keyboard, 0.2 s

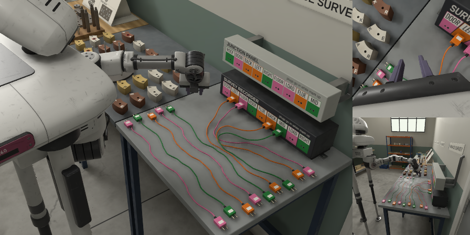R 74 845 1288, 5 86 50, 100 -1 -8, 38. Base. Camera 941, 0 60 80, 100 0 0

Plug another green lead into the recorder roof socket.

> a23 f3 s2 q8
